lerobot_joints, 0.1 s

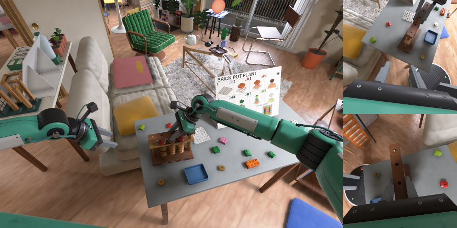R joints 63 20 -82 82 -86 62 -55, 570 63 939, -18 55 -81, 95 31 0, 27. L joints 58 80 -80 129 -108 41 -2, 469 285 1011, 36 -45 -82, -78 -62 0, 49. Torso joints 760. Base. Head 7 47. Camera 134 12 1551, 67 8 -73, 12 -99 0
{"right_j1.pos": 63.1, "right_j2.pos": 19.9, "right_j3.pos": -81.8, "right_j4.pos": 82.2, "right_j5.pos": -86.4, "right_j6.pos": 62.3, "right_j7.pos": -54.8, "right_grip.pos": 25, "left_j1.pos": 57.7, "left_j2.pos": 80.1, "left_j3.pos": -80.1, "left_j4.pos": 128.7, "left_j5.pos": -107.8, "left_j6.pos": 41.2, "left_j7.pos": -1.6, "left_grip.pos": 45, "t1.pos": 760.2, "forward.pos": 0.0, "left.pos": 0.0, "turn_left.pos": 0.0, "pan.pos": 7.0, "tilt.pos": 47.1}

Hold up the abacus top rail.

{"right_j1.pos": 63.9, "right_j2.pos": 20.3, "right_j3.pos": -81.5, "right_j4.pos": 83.2, "right_j5.pos": -86.0, "right_j6.pos": 63.0, "right_j7.pos": -53.9, "right_grip.pos": 0, "left_j1.pos": 57.7, "left_j2.pos": 80.1, "left_j3.pos": -80.1, "left_j4.pos": 128.7, "left_j5.pos": -107.8, "left_j6.pos": 41.2, "left_j7.pos": -1.6, "left_grip.pos": 45, "t1.pos": 760.3, "forward.pos": 0.0, "left.pos": 0.0, "turn_left.pos": 0.0, "pan.pos": 6.8, "tilt.pos": 47.1}
